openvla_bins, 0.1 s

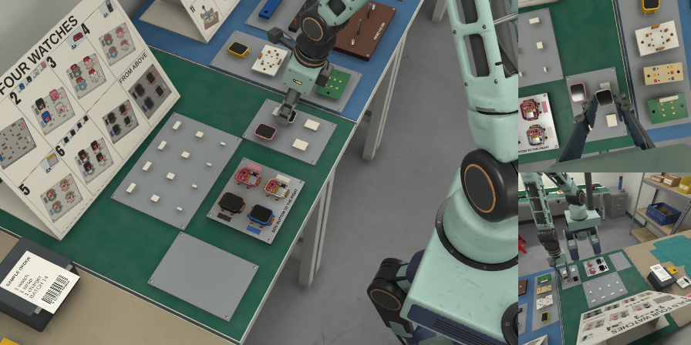R 62 -137 1401, -19 47 86, 38 -78 50, 34. Base. Camera 1114, 0 -57 -82

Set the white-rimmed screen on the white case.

127 137 117 125 133 127 56 128 128 128
